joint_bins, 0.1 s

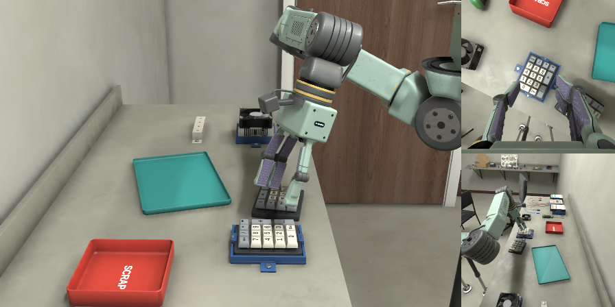R joints 27 110 -65 128 -79 88 74, 533 283 104, 29 22 -93, 55 -84 -3, 66. Torso joints 573. Base. Camera 467 1071 498, 17 -91 -39, -98 -18 -1

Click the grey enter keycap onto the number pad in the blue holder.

131 126 131 132 123 125 121 191 128 128 128 128
